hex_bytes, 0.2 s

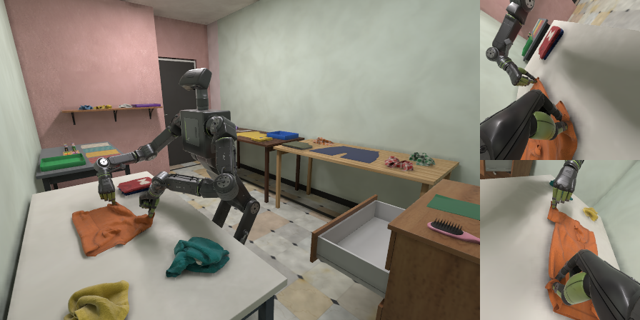R -702 555 1164, 2 100 2, 54 0 -84, 0, tips 16 40 123, 17 54 124, 6 45 63, -10 43 56, -22 41 51. L -441 545 1008, -20 96 -17, 64 0 -77, 0, tips 15 -40 125, 16 -55 126, 6 -45 62, -10 -42 56, -22 -41 51. Base. Camera 1370, -1 27 96, 100 2 0

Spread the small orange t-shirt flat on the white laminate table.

7ED8047F380A81D800FF58008008008008008008008008008008008008008008007A38077C980A8317FDFF5800800800800800800800800800800800800800800800800800800
